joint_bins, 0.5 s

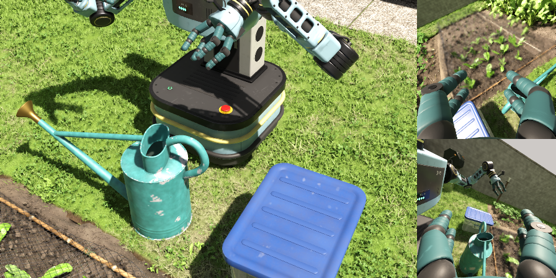R joints 8 44 28 125 135 -85 26, 338 -200 674, 5 100 -7, 90 -1 43, 112, tips 19 -66 131, 19 66 131, -19 66 131, -19 -66 131. L joints 41 67 1 132 76 -85 100, 473 261 684, 79 -28 -54, -46 -85 -25, 65, tips 19 41 131, 19 -40 131, -19 -40 131, -19 40 131. Torso joints 162. Camera 1301 871 1310, -62 -44 -65, -56 83 -3

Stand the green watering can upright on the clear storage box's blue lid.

128 128 128 128 128 128 128 255 128 128 128 128 128 128 128 128 128 128 128 128 186 73 35 125 104 84 125 151 128 128 128 128 128 128 128 128 128 128 128 128 128
